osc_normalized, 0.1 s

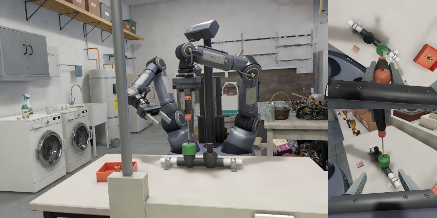R 353 -196 189, 38 76 -53, 90 -45 0, 77. L 428 -67 265, 0 0 -100, 54 -84 0, 32. Base. Camera 1521 81 373, -97 -22 -10, -22 97 -5

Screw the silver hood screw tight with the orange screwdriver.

[0.000, 0.000, 0.000, 0.000, 0.000, 0.000, -0.40, -0.005, 0.002, 0.000, -0.002, 0.002, 0.332, 0.57, 0.000, 0.000, 0.000]
